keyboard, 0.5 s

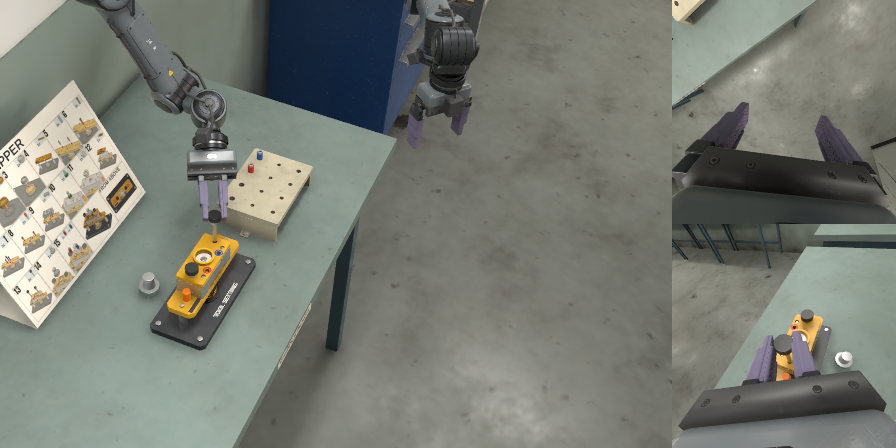R -127 1268 1242, 13 54 -83, -99 -1 -15, 24. L 298 1168 1405, 0 100 0, 88 0 47, 94. Base. Camera 1461, 6 72 70, 100 -8 0

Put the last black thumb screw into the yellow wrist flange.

R> f12 x24
